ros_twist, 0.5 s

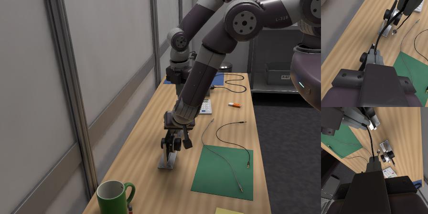R 527 -30 205, -3 -9 -99, 93 -38 1, 3. L 548 58 121, 30 -63 -71, -95 -29 -14, 6. Base. Camera 396 925 632, 20 -88 -43, -98 -20 -5

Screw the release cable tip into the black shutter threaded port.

right_twist: {linear: {x: -0.001, y: 0.000, z: 0.000}, angular: {x: 0.00, y: 0.00, z: 0.00}}
right_gripper: {position: 0.000}
left_twist: {linear: {x: 0.001, y: 0.001, z: -0.002}, angular: {x: 0.00, y: 0.26, z: -0.56}}
left_gripper: {position: 0.000}
cmd_vel: {linear: {x: 0.000, y: 0.000}, angular: {z: 0.000}}
